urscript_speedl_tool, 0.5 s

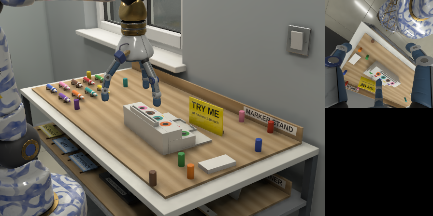R -71 342 967, -1 100 0, -68 -1 73, 135, tips 0 -76 147, 65 38 147, -65 38 147. Base. Camera 612, -1 37 93, 100 2 0

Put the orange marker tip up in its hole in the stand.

speedl(in_tool([-0.010, 0.161, 0.108, -0.27, 0.16, 0.36]), a=5)
rq_move(78)
set_thumb([0.000, 0.018, 0.000])
set_index([-0.028, -0.016, 0.000])
set_middle([0.028, -0.016, 0.000])
set_base([0.000, 0.000, 0.000])
